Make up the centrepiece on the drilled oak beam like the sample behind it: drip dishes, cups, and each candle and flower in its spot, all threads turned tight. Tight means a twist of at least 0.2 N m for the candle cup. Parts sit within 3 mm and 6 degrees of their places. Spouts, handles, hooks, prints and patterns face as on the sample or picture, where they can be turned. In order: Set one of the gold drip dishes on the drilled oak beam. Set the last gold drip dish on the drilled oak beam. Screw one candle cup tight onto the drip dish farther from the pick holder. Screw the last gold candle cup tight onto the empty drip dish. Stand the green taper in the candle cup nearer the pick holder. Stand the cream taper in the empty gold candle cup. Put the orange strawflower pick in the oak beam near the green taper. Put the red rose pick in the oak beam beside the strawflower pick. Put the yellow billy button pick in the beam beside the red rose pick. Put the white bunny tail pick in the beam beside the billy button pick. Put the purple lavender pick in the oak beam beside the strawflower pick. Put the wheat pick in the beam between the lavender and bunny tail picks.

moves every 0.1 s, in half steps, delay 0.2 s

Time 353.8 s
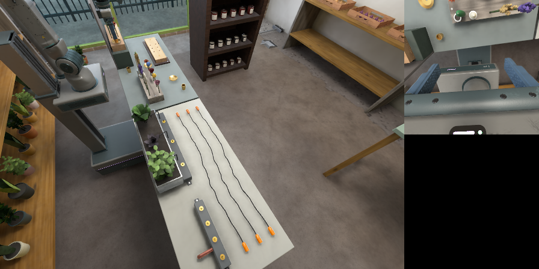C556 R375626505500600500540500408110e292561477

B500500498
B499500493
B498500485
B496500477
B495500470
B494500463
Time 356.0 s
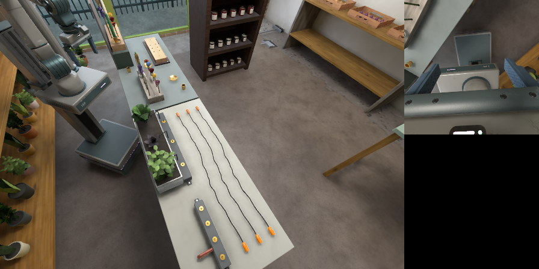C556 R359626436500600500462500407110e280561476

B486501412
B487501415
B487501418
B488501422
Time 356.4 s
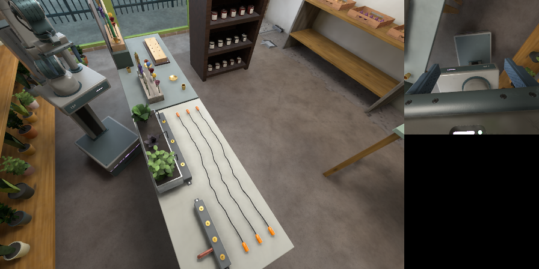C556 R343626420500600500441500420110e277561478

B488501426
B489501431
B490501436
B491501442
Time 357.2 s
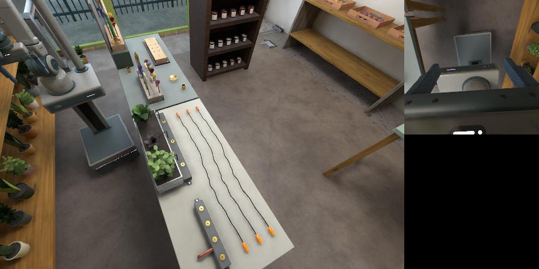C556 R312626403500600500415500448110e273561482

B496501475
R502500501 B497501483
B498501490
hold
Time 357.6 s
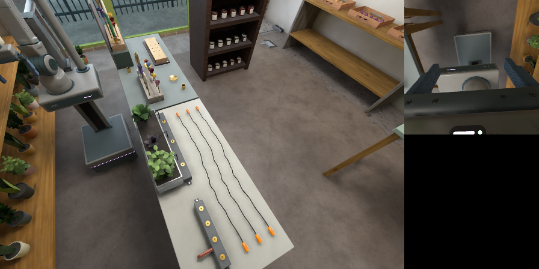C556 R305626401500600500411500455110e272561483

hold
hold
B500500500
B503500500
B506500500
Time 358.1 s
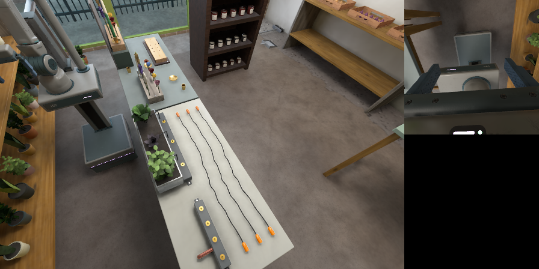C556 R304626401500600500410500456110e272561483

B511500500
B514500499
B519500498
B522500497
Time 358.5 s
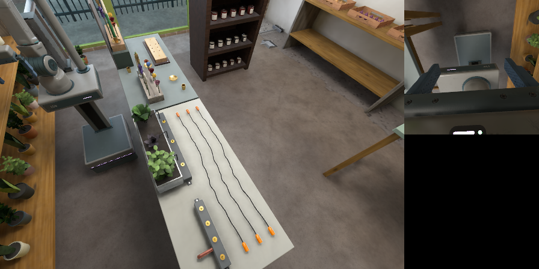C556 R306626398500600500410500456110e274561480

B526500497
B530500497
B534500497
B537500497
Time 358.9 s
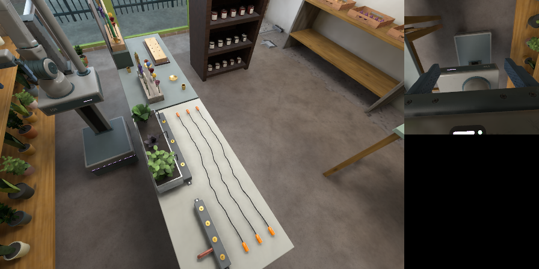C556 R310626390500600500410500456110e278561470

B540500498
B544499498
B547499498
B550499498
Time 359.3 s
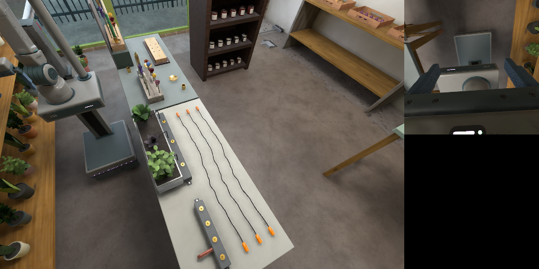C556 R316625376500600500410500456110e285561456

B553500500
B556500500
B559500500
B562500499
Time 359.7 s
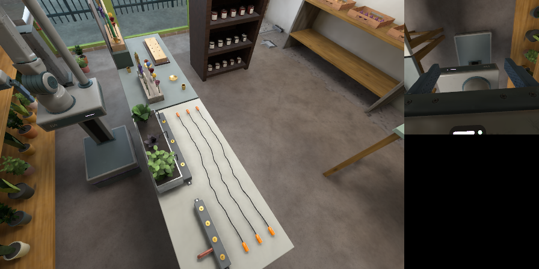C556 R325625357500600500410500456110e295561436

B565500500
B567500500
B569500500
B571500500
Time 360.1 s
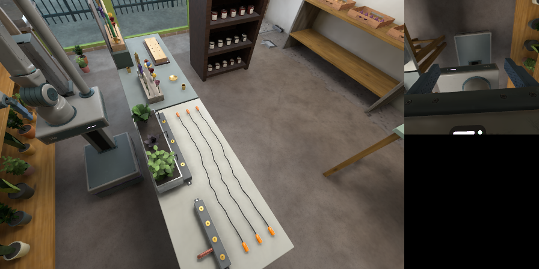C556 R338626331500600500410500457110e306561413

B573500500
B574500499
B576499499
B577499499
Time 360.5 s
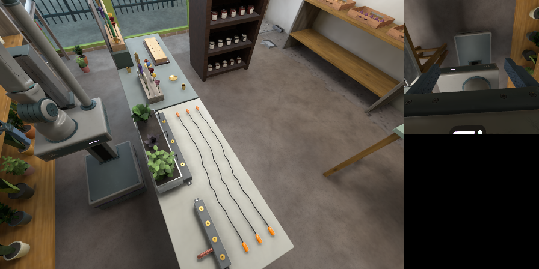C556 R349626308500600500410500457110e319561386

B578500501
B579500502
B580500501
B581500499
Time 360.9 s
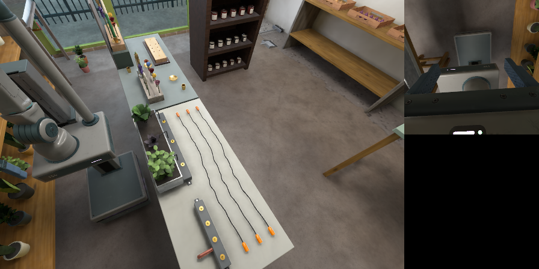C556 R363626279500600500410500457110e333561357

B581500500
B581500500
B581500500
B581500500
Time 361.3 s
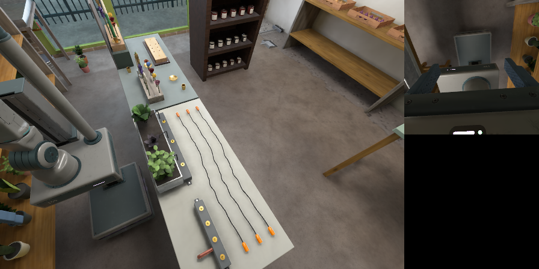C556 R379626245500600500410500457110e348561327

B581500500
B580500499
B579500499
B578500499
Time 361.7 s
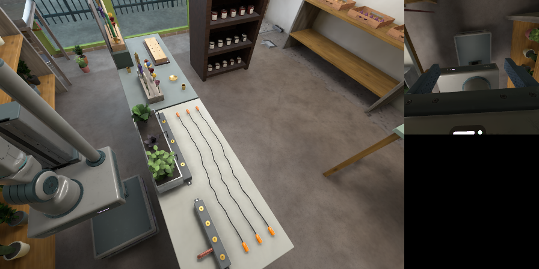C556 R392626219500600500410500457110e362561297

B577500500
B575500500
B574500500
B572500500
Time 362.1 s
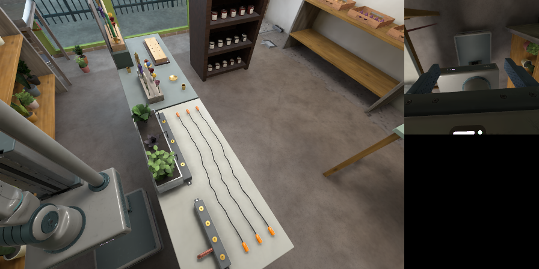C556 R406626190500600500410500457110e376561269

B570500500
B568500499
B566500499
B564500499
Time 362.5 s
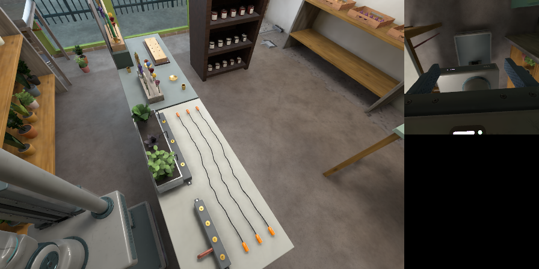C556 R420626161500600500410500457110e388561243

B561500500
B558500500
B555500500
B553500500
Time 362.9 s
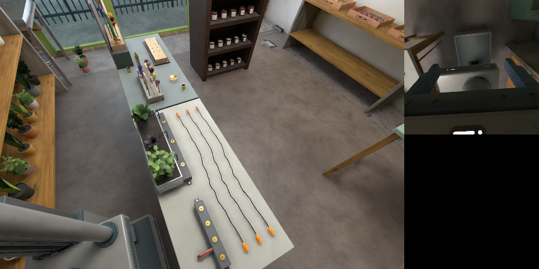C556 R429626140500600500410500457110e399561220

B550500500
B547500500
B543500500
B539500500
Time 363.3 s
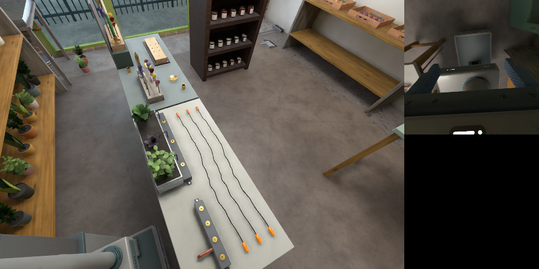C556 R439626121500600500410500457110e408561201

B536500500
B532500500
B529500500
B525500499
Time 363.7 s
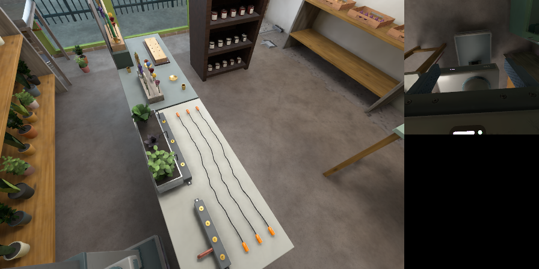C556 R446626105500600500410500457110e415561187

B521500499
B517500500
B513500500
B509500500
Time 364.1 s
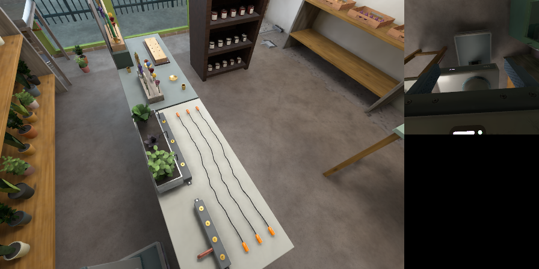C556 R450626097500600500410500457110e419561179

B505500500
B503500501
B504500504
B508500509
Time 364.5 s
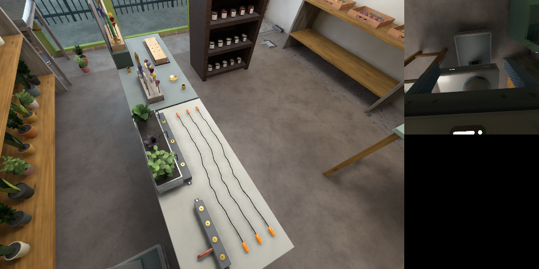C556 R451626095500600500410500457110e420561177

B514500514
B520500519
B525500523
B530501529
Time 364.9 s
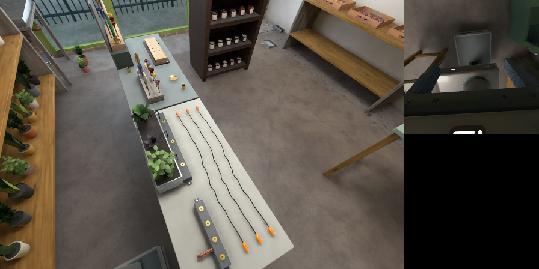C556 R455625092500600500411500455110e422561173

B535501533
B540501537
R503500499 B544501539
B548502545
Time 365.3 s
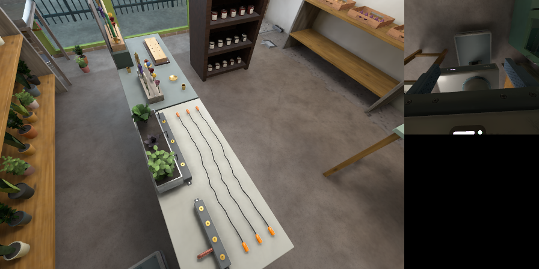C556 R467625085500600500415500448110e429561161

B552502550
B557503553
B560503555
B564503559
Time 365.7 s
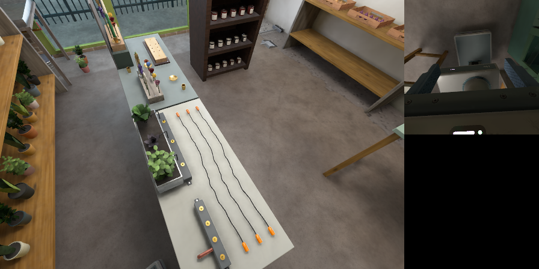C556 R492625074500600500424500436110e441561145

B566504561
B570504565
B572505566
B574505566
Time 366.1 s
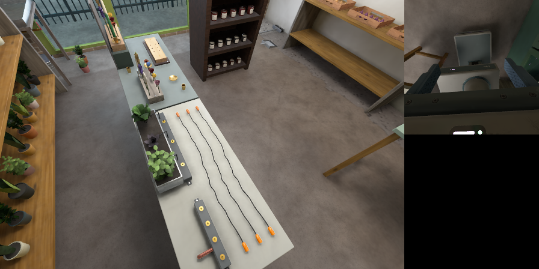C556 R518625066500600500434500425110e459561127

B575505569
B577505570
B579505571
B579506573
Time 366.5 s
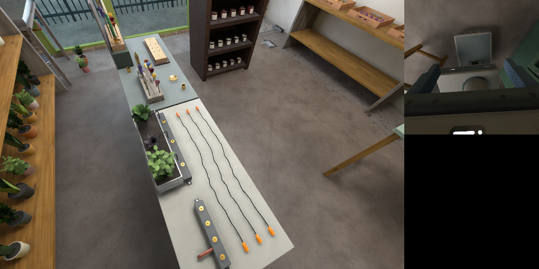C556 R557625063500600500452500412110e484561111

B579506573
B579506573
B579506570
B579506570
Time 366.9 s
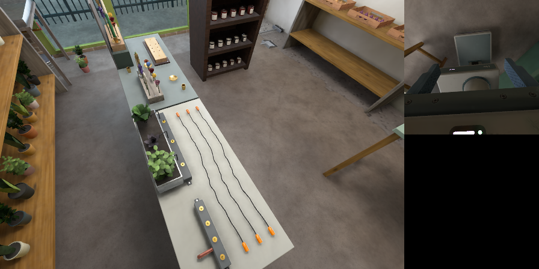C556 R590625067500600500470500405110e512561099

B577505569
B576505567
B574505567
B572505567
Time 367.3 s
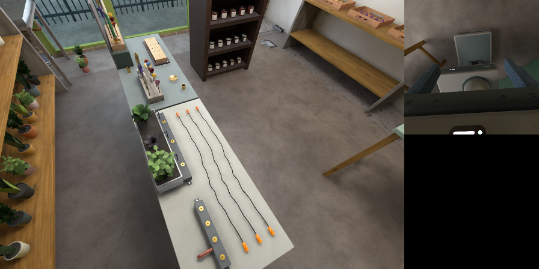C556 R625626078500600500489500401110e542561094

B569505563
B566505560
B563504556
B560504553
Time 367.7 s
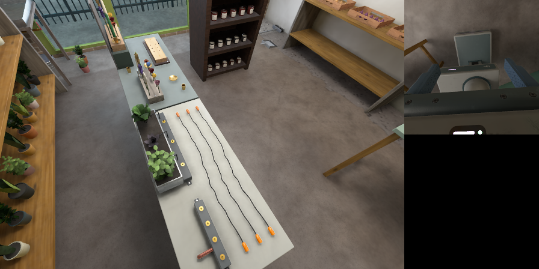C556 R658626097500600500511500401110e570561094

B556504549
B552503546
B548503540
B544502536
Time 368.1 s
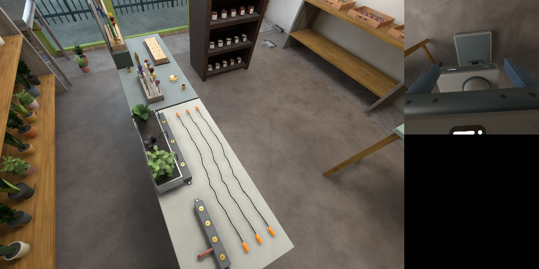C556 R676626113500600500525500403110e592561099

B539502533
B534502526
B530501522
B525501516
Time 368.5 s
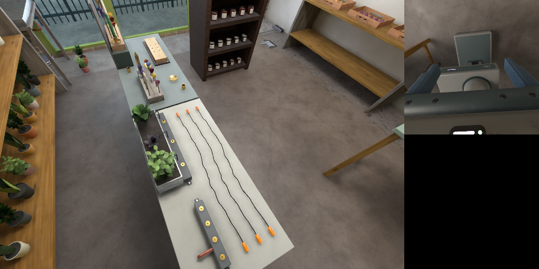C556 R690626128500600500536500407110e607561104

R501500498 B519501512
R499500497 B514501509
B508500506
B504500503
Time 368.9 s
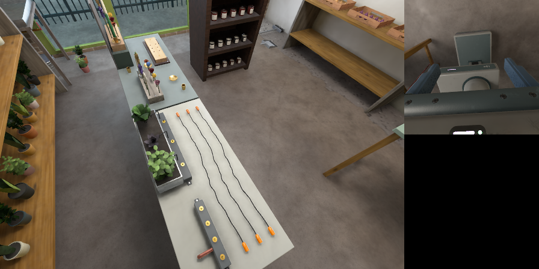C556 R698626137500600500541500409110e615561107

B503500504
B507500508
B512501513
B518501517
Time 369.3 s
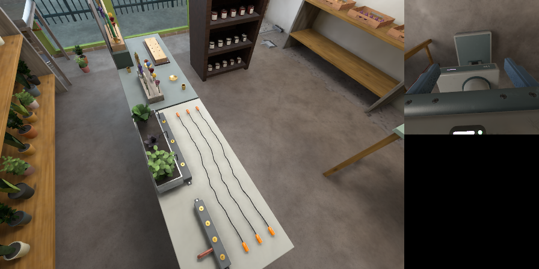C556 R699625138500600500542500409110e616561108

B523501520
B528501522
B533501525
B538501529
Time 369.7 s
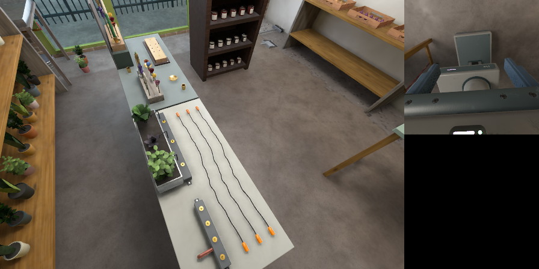C556 R703626146500600500547500412110e624561112

B542501534
R501500503 B547501539
B551502544
B555502548
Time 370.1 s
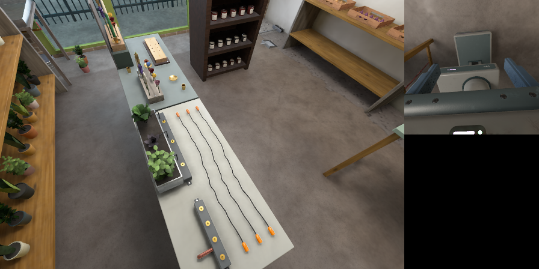C556 R712626162500600500556500417110e638561120

B558502552
B562503555
B565503560
B568504563
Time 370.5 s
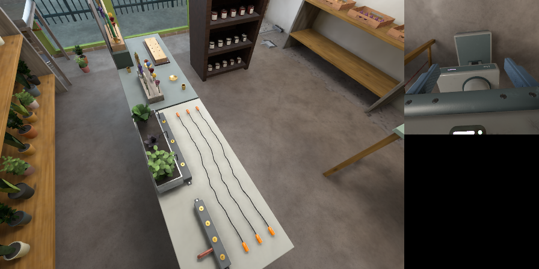C556 R722625186500600500567500426110e655561135

B570504564
B573504568
B575504569
B576505571
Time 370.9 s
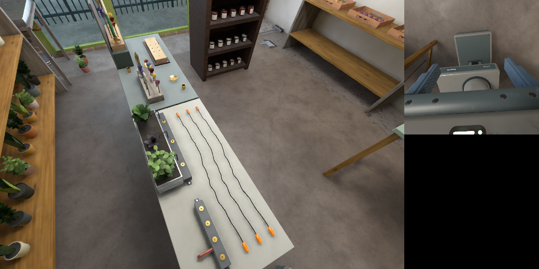C556 R729626218500600500580500440110e673561156

B577505574
B578505574
B579505573
B579506574
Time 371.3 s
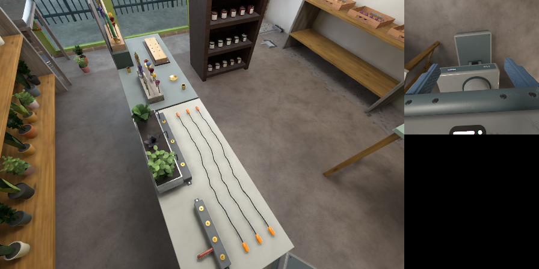C556 R730625259500600500591500460110e688561182

B579506574
B579506573
B578505570
B576505569
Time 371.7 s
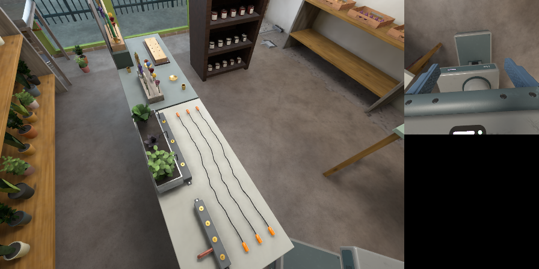C556 R723626292500600500597500478110e697561212

R498500499 B574505568
B572505568
B570505564
B567505561
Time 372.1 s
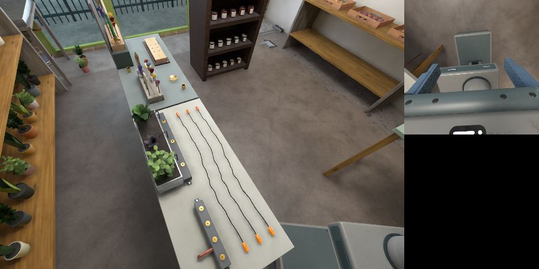C556 R709626325500600500600500498110e700561241

B565504558
B561504554
B558503550
B554503547
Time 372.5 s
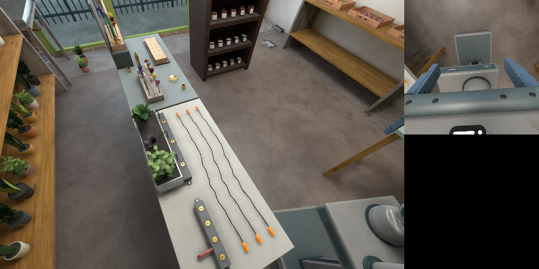C556 R691626351500600500599500516110e697561267

B550503542
B546502539
B541502534
B536501529
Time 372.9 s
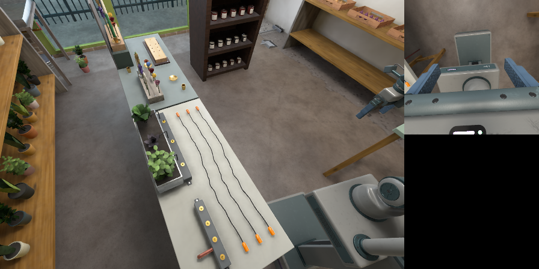C556 R673626370500600500595500530110e692561286

B531501526
B527501520
R503500499 B522501516
B517500511
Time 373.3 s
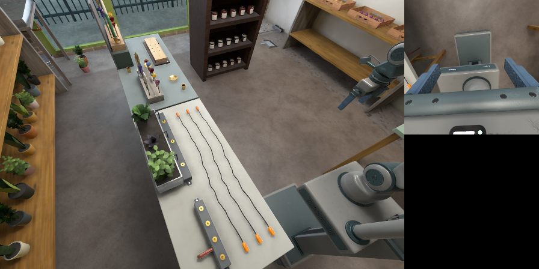C556 R659626381500600500592500540110e688561298

B511500507
B506500504
hold
hold
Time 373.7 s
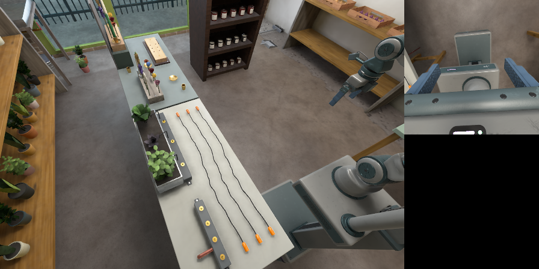C556 R655626385500600500591500542110e685561303

hold
hold
hold
B501500500
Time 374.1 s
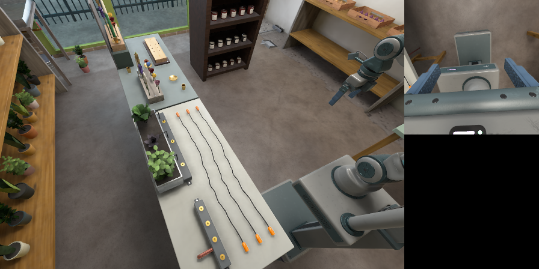C556 R655626385500600500591500542110e685561303

B504500499
B508500499
B513500499
B518500498
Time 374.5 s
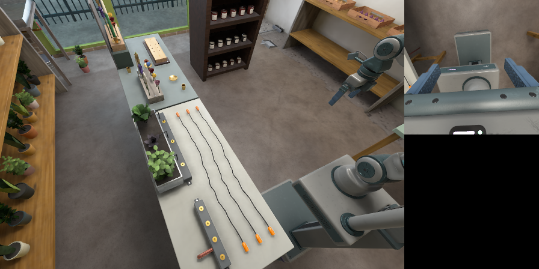C556 R655626386500600500591500542110e685561304

B523500497
B527500496
B531500496
B536499495
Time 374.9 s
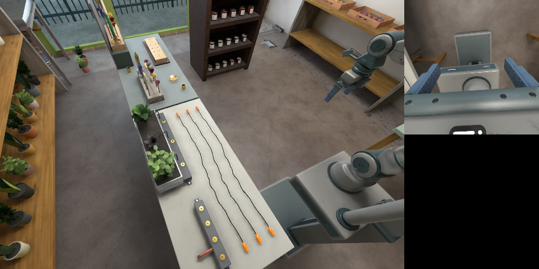C556 R650626394500600500591500542110e681561312

B540499495
B544499496
B547499499
B551499499
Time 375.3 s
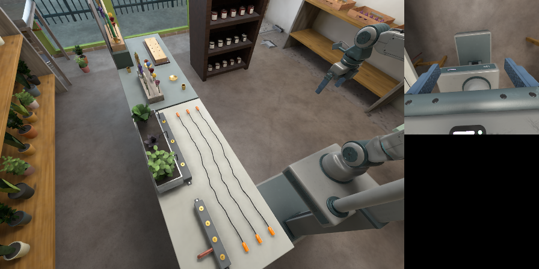C556 R644626409500600500591500542110e674561326

B554499499
B558499499
B561499500
B564499500
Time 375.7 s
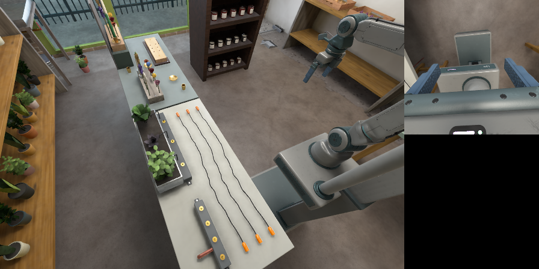C556 R637626426500600500591500541110e665561346

B567500501
B570500501
B572500501
B573500500
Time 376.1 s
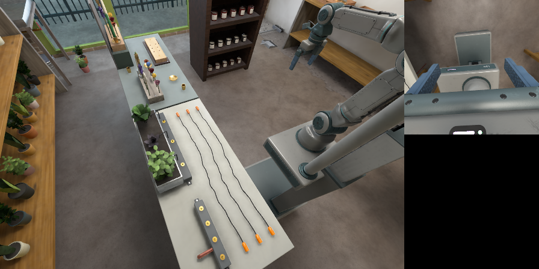C556 R626626450500600500591500541110e654561371

B575500500
B577500500
B578500499
B579500499
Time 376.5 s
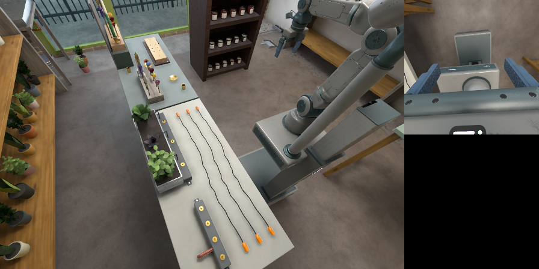C556 R613626478500600500591500541110e641561399

B580500499
B580500499
B580500499
B580500499
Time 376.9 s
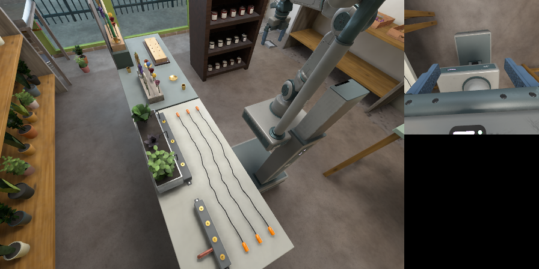C556 R600626508500600500591500541110e627561429

B580500499
B579500499
B578500499
B577500500
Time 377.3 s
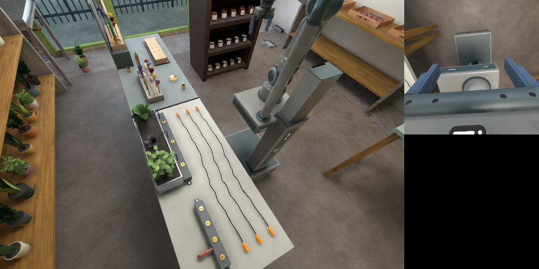C556 R585626542500600500591500541110e614561459

B576500500
B574500500
B572500499
B570500499
